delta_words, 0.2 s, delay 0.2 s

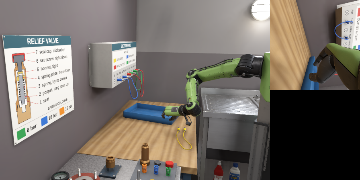R 209 500 1424, -11 66 74, -95 -30 13, 14, tips 15 27 124, 15 67 125, 7 43 74, -10 40 66. Base. Camera 599, 0 22 98, 100 -1 0

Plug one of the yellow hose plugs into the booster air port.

R right 64 down 42 away 26 ccw 1 tipright 9 close 1t500500500i500500500m500500500r500500500 B500500500
